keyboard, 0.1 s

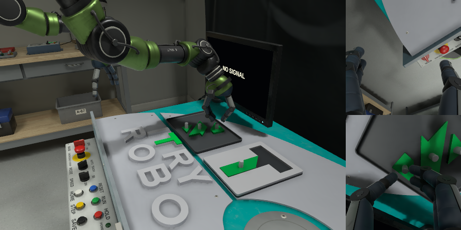R 142 399 825, 0 100 0, -92 0 40, 20, tips 0 -19 145, 12 18 146, -12 18 147. L -292 325 999, 0 100 0, -32 0 -95, 126, tips 0 75 145, 12 -74 147, -12 -74 147. Camera 459, -2 42 91, 100 5 0

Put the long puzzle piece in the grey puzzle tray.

R> d2 r3 s14
